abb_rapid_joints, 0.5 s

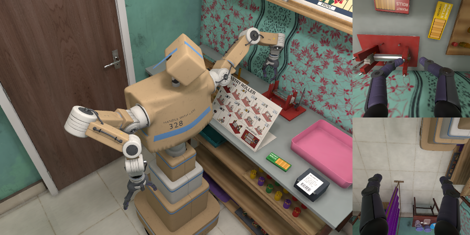R joints -13 134 16 133 -56 27 64, 274 -382 229, 0 0 -100, 0 100 0, 126, tips 0 -74 146, 0 74 147. L joints 30 121 -79 64 -58 44 52, 10 762 190, 1 0 -100, -100 -5 -1, 35, tips 0 26 146, 0 -25 146. Torso joints 506. Base. Camera 912 -651 1345, -58 43 -69, 60 80 -2
T_ROB_R: MoveAbsJ [-13.3,133.8,16.0,133.4,-56.2,27.0,63.8], vmax, fine, tool0;
T_ROB_R: g_MoveTo 126.1;
T_ROB_R: Set_thumb [0.0,-74.4,146.1];
T_ROB_R: Set_index [0.0,73.6,146.7];
T_ROB_L: MoveAbsJ [30.2,121.4,-78.6,64.4,-58.2,43.8,52.5], vmax, fine, tool0;
T_ROB_L: g_MoveTo 34.8;
T_ROB_L: Set_thumb [0.0,25.9,146.1];
T_ROB_L: Set_index [0.0,-25.5,146.3];
Set_torso [505.6];
Set_base [0.0,0.0,0.0];

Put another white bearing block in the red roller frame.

T_ROB_R: MoveAbsJ [-13.6,133.9,16.0,133.2,-56.1,27.0,63.8], vmax, fine, tool0;
T_ROB_L: MoveAbsJ [30.1,121.4,-78.3,64.4,-58.3,43.7,52.6], vmax, fine, tool0;
T_ROB_L: g_MoveTo 35.1;
T_ROB_L: Set_thumb [0.0,26.7,145.8];
Set_base [-141.4,-35.0,-0.3];
